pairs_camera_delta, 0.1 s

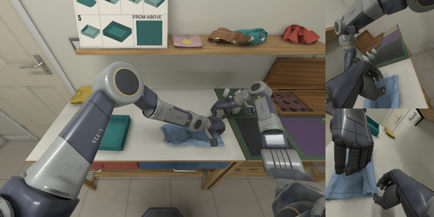R 320 46 730, 2 70 71, -91 -28 30, 22, tips 15 28 124, 21 66 125, 4 65 125, -13 66 122, -28 68 109. L 265 131 642, 25 61 75, -88 46 -9, 23, tips 15 -28 124, 21 -65 125, 4 -66 125, -13 -66 122, -28 -68 109. Base. Head 0 46. Camera 1446, 0 -69 -72

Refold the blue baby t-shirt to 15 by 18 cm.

R: position x=+0 y=+0 z=+0 grip=+1 thumb thumb_x=+0 thumb_y=+1 thumb_z=+0 index index_x=+0 index_y=+0 index_z=+0 middle middle_x=+0 middle_y=+0 middle_z=+0 ring ring_x=+0 ring_y=-1 ring_z=+0 little little_x=+0 little_y=+0 little_z=+0 | L: position x=-2 y=-4 z=+1 rotation rx=+1.1 ry=+1.5 rz=-2.7 grip=+1 thumb thumb_x=+0 thumb_y=+0 thumb_z=+0 index index_x=+0 index_y=+0 index_z=+0 middle middle_x=+0 middle_y=+0 middle_z=+0 ring ring_x=+0 ring_y=+0 ring_z=+0 little little_x=+0 little_y=+0 little_z=+0 | base forward=+0 left=+0 turn_left=+0.0 | head pan=+0.0 tilt=-0.1
